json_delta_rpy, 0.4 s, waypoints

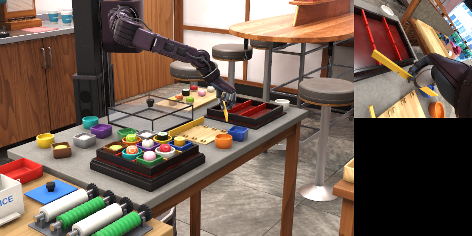R 518 -397 78, -1 -2 -100, 100 8 -2, 0, tips 13 32 104, 20 44 105, 6 45 105, -8 34 49, -18 34 44. Base. Camera 628 -2088 607, -16 93 -32, 99 17 -1

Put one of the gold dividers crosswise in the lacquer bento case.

{"arm": {"position": {"x": 51.7, "y": 105.9, "z": -0.4}, "rotation": {"roll": 0.1, "pitch": 1.3, "yaw": 33.7}, "thumb": {"thumb_x": 2.1, "thumb_y": 16.3, "thumb_z": -6.6}, "index": {"index_x": -2.3, "index_y": -8.4, "index_z": -3.6}, "middle": {"middle_x": -1.6, "middle_y": -7.4, "middle_z": -3.8}, "ring": {"ring_x": -0.5, "ring_y": 1.4, "ring_z": -2.0}, "little": {"little_x": 0.0, "little_y": 0.9, "little_z": -0.7}}, "base": {"forward": 0.1, "left": 0.0, "turn_left": 0.0}}
